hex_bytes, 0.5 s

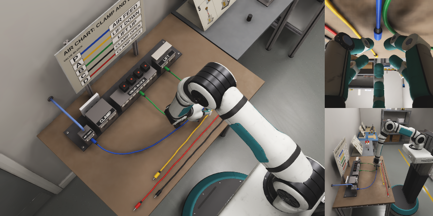R 179 1364 569, 50 75 44, 6 -54 84, 37, tips 0 -27 147, 25 -8 146, 15 22 147, -15 21 146, -25 -8 146. Base. Camera 2264, 0 93 38, 100 0 0

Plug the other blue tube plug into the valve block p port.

81C7CB8A2890847812C2A800800800800800800800800800800800800800800800800800800
